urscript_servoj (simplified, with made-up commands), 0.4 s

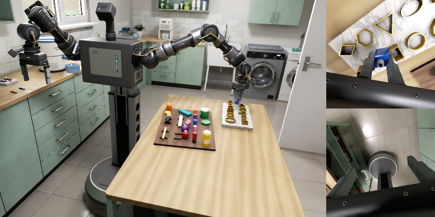R joints 132 -1 -127 67 -75 53 151, 585 -93 324, 0 0 -100, 0 -100 0, 110. L joints 29 125 -123 76 -2 44 -61, -112 810 105, 0 -1 -100, 75 -67 0, 26. Torso joints 728. Base. Camera 1441 753 665, -88 -25 -40, -29 96 3
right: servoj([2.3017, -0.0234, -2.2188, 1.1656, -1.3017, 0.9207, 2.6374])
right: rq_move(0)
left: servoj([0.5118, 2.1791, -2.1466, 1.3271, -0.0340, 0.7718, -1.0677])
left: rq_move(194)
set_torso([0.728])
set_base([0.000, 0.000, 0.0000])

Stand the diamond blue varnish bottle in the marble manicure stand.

right: servoj([2.3009, -0.0240, -2.2203, 1.1639, -1.3013, 0.9209, 2.6363])
left: servoj([0.8752, 2.0881, -2.5551, 0.9259, 0.0545, 0.9632, -1.2985])
left: rq_move(255)
